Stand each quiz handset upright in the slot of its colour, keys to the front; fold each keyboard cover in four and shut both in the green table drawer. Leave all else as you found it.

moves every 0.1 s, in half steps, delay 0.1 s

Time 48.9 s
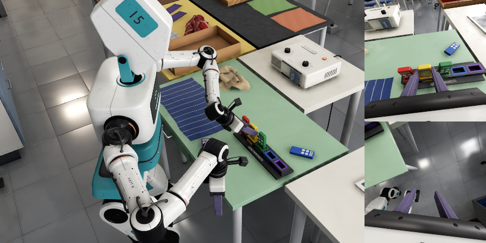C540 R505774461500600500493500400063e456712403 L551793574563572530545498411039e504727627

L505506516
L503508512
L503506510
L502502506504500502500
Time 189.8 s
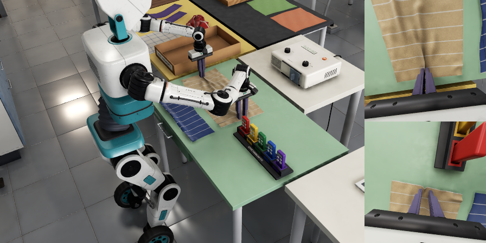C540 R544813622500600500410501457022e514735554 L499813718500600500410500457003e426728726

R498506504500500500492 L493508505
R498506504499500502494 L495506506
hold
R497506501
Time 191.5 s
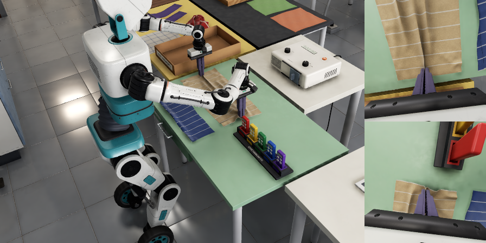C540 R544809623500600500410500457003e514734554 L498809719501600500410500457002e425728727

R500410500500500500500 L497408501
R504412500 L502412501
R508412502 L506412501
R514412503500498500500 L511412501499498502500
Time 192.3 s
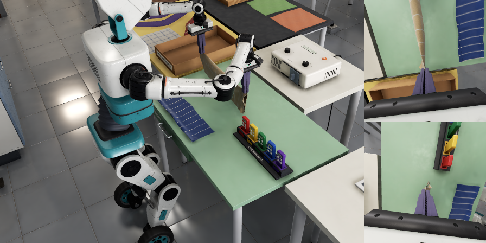C540 R549776624499600500410500456002e518718555 L501776719500600500410500456002e427712728

R485548490 L480548487e479518510
R469552482 L464552482e467520517
R457550478 L457550478
R452550475 L454550476
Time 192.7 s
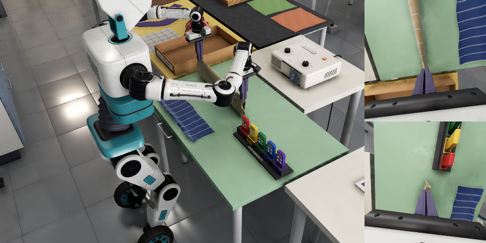C540 R544786621500600500411500455002e517722552 L496786717500600501410500455002e424715730

R452548475 L452548475
R452548475 L452548475
R452548475 L454546476
R452548475 L454548476
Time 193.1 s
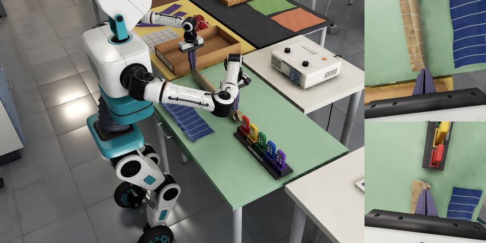C540 R534797616500600500411500455002e515728544 L486797711500600501410500455002e416720733

R454548476 L451548477
R454548476 L452546475
R454546476500500500524 L454544476498500499524
R461536480 L461536480
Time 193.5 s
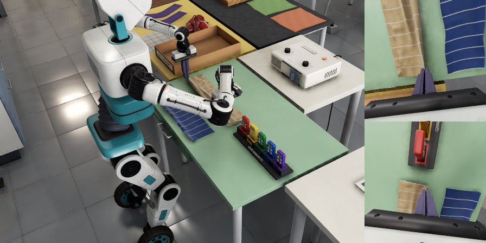C540 R523807611500600500411500455002e512733537 L476807706500600500410500455002e409724735

R471524485 L471524485
R486512493 L486512493
R495504497
hold
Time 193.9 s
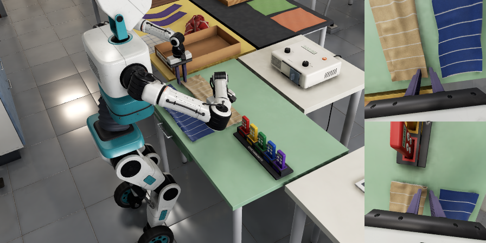C540 R518812608500600500411501455026e511735534 L471812703500600500411500455026e405726735

hold
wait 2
R499462502 L500462500e500478504
R500428504500498500509 L498424499500496500500
R497430519500484500500 L491418500500484500500
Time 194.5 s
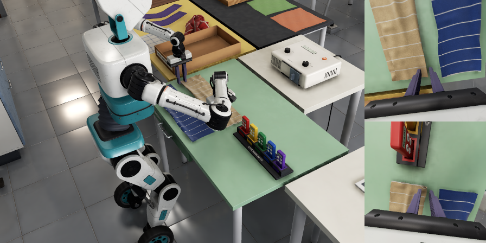C540 R518809608500600500411500455026e511734533 L471809704500600500410500455026e404725736

R492456538499468502527 L484434501499468502500
R486482563500448500500 L478448504499448502500
R482502579500434500503 L473458504499432502500
R481510587498428499500 L469462504499426502500
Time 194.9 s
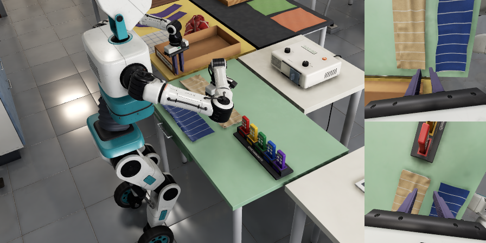C540 R517798616500600501424500436053e514731541 L468793704500600500424500435026e400719738

R481512591500426500500 L469464504500424500500
R481512591501424498500 L469464504502424501500e472478506
R480512588503426499500 L469462504499426502500e473478504
R481512587502426501500 L467462503499426502500
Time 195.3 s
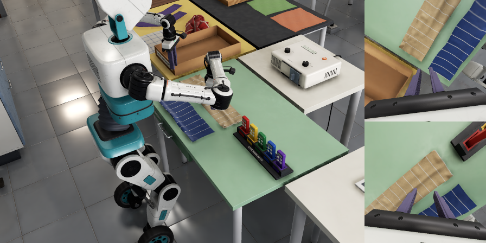C540 R512801636500600500470500405056e515731561 L461785705501600501471501404026e394716739

R481512589500426500500 L469464504499424502500
R481514591501426498500 L469464504499424502500
R482512583503430499500 L470466502499430502500
R490508551503456499500 L481478502500456500500
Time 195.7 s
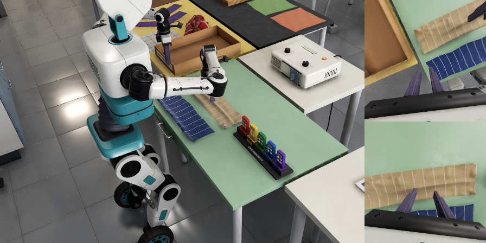C540 R508803655499600499525499403056e511730581 L454777706500600500527500404026e387713740

hold
hold
R501500498
R500504500
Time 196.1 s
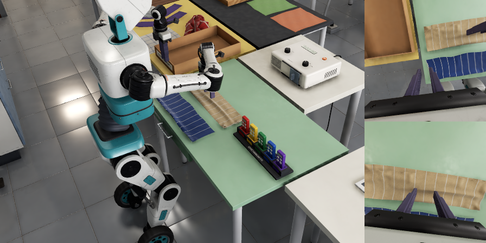C540 R507804662500600500543500410056e508730587 L452774706500600500545500411026e384712740

R500526500500500500500
R500550500
R500546500
R500528500
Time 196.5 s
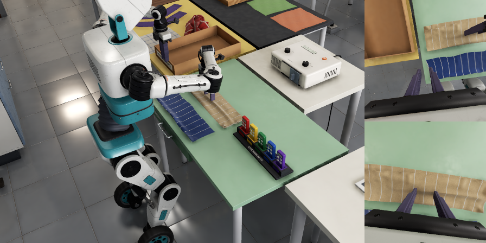C540 R507810662500600500543500410056e507732587 L451774706500600500545500411026e385712740

R500520500
R500518500
hold
R498518499500500500490
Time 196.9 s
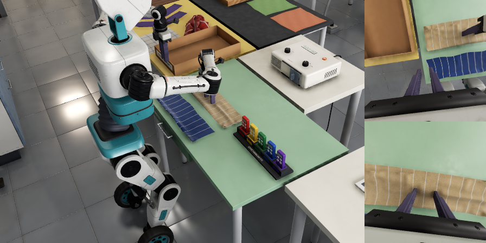C540 R507813662500600500543500410056e506734588 L451774706500600500545500411026e385712740

hold
R496518498500500500490
R496518495499500502490
R494518495499500502490
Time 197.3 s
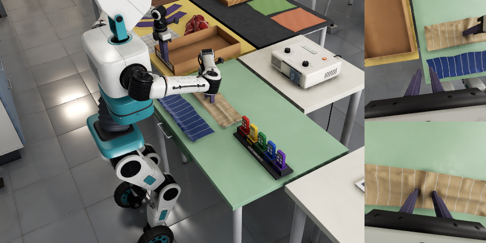C540 R507813662501600500543500410047e506734588 L451774706500600500545500411026e385712740

R494518495499500502490
R494518495499500502490
R494518495499500502490
R492518494499500502490
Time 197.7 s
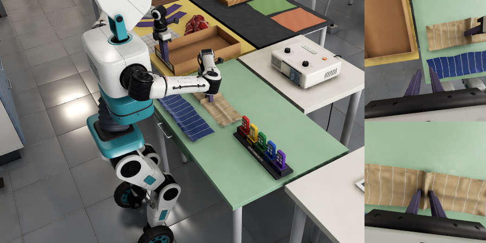C540 R506813662500600500543500410028e506734587 L451774706500600500545500411026e385712740

R492518494499500502490
R492518494499500502491
R493518492499500502494
R491518491499500502494
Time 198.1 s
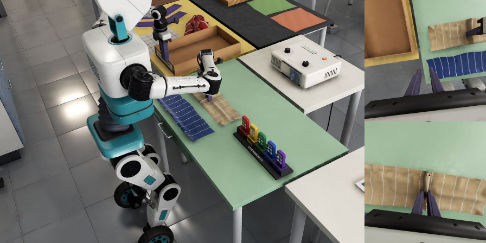C540 R506813662501600501543500410012e507734587 L451774706500600500545500411026e385712740

R493518492
R493518492
hold
R495518493497500501490
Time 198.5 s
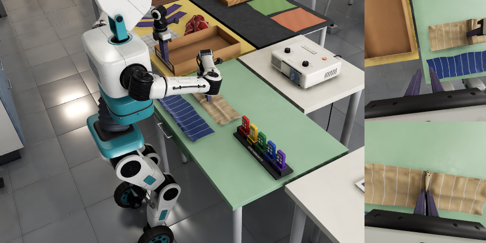C540 R505813661501600501543501410005e507734586 L451774706500600500545500411026e385712740

hold
R495518493
R495514493
R495488493
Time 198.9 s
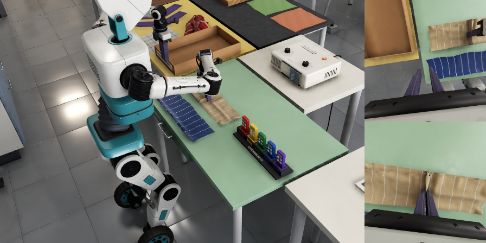C540 R505813661501600501544500410004e507734587 L451774706500600500545500411026e385712740

R496458494
R500424500
R500408500
R500402500
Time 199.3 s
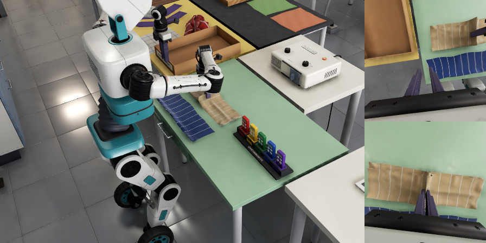C540 R504805660501600500544500410004e509730585 L452774706500600500545500411026e385712740

R500400500
R500396500
R500396500
R500398500
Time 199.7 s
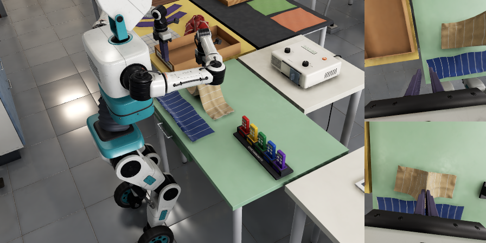C540 R504783660501600500543500410004e511719585 L452774706500600500545500411026e385712740

R500398500499500502500
R502402496e499442502
R508412488500500500500e502436492
R527434469501500498500e509436469
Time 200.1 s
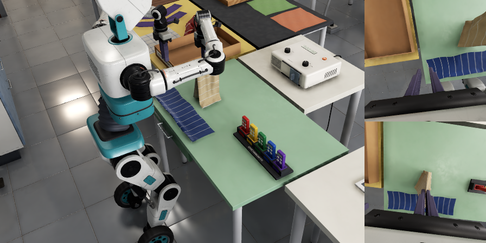C540 R504760660500600500544500410004e511707586 L452774706500600500545500411026e385712740

R543460450502500496500e517452446
R556480434503500495500
R565492425504500493500
R569496421504498493500
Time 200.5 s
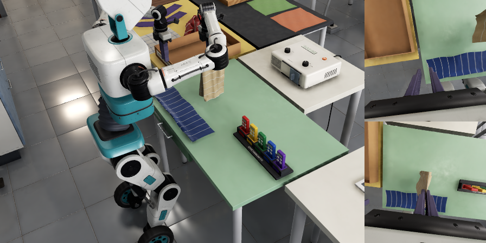C540 R513750650503600502543500410004e515697575 L451774706500600500545500411026e385712740

R568496420501498494500
R568496420501500494500
R568498420504500493500
R567496422504498493500
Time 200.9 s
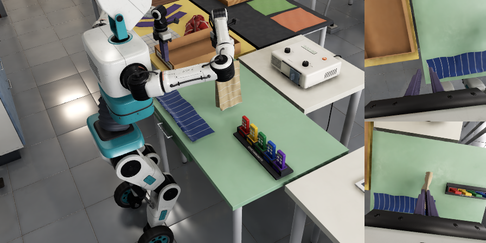C540 R528749633508600504544500410004e518698556 L452774706500600500545500411026e384712740

R562496426501498494500
R539498455500500496500
R514500485
hold
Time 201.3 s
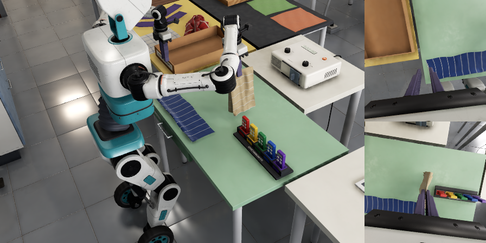C540 R540748618512599507545501411004e517700542 L452774706500600500545500411026e384712740

hold
hold
hold
B499500500
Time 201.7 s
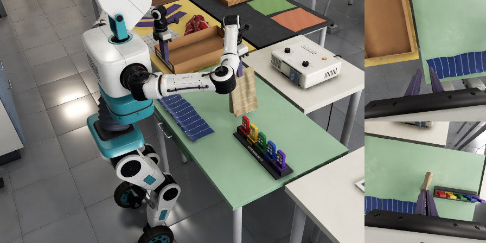C540 R540748618513599506545500411004e517699542 L452774706500600500545500411026e385712740

B494500500
B484500500
B471500500
B458500499
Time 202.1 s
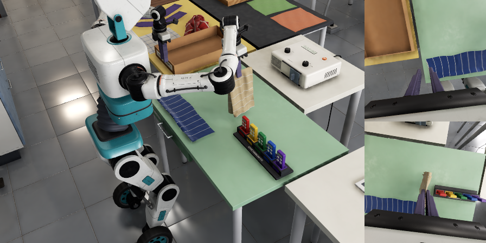C540 R538749617512599506545500411004e514699541 L449774705500600500545500411026e382712738

B449500499
B442500500
B438500500
B437500500
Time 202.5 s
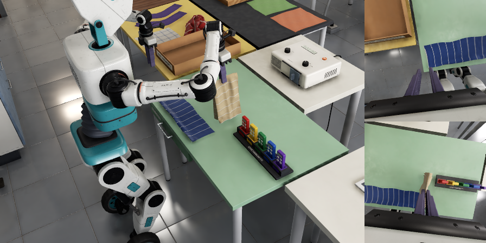C540 R519748607512599506545500411004e495700531 L430774695500600500544500410026e363712729

B438500499
B442500499
R500500500 B449500500
B458500500
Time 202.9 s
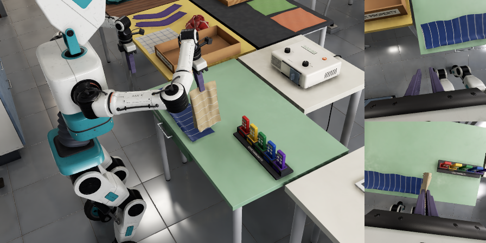C540 R494748595513599506545500411004e471700519 L406774683500600500544500410026e339712717

B469500500
B481500500
B493500500
hold
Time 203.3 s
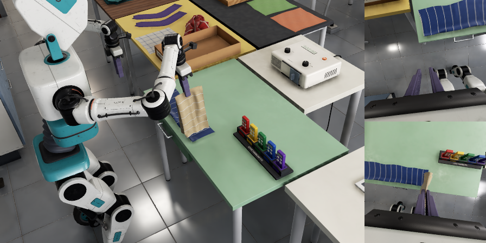C540 R481748588513599507545500411004e458699512 L393774676500600500544500410026e326712710

hold
hold
hold
hold
